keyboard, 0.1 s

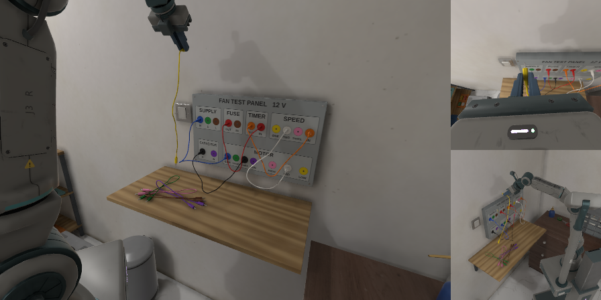R -142 -89 768, 23 66 72, 95 2 -32, 10. Base. Camera 487, 1 34 94, 100 -2 0

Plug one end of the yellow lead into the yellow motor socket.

> d20 f10 s13 k1 e1 j1 x10
